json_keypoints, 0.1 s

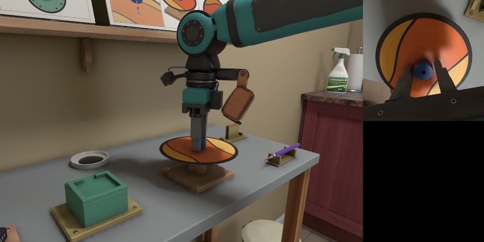R 491 259 83, 0 0 -100, 69 -72 0, 39. Camera 38 544 265, 86 -45 -25, -46 -89 2
{"arm": {"points": [491.1, 259.7, 202.8, 470.8, 280.8, 82.7, 511.9, 238.1, 82.9]}}

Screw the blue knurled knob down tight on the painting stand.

{"arm": {"points": [491.4, 259.5, 202.7, 470.2, 279.8, 82.6, 512.8, 238.7, 82.8]}}
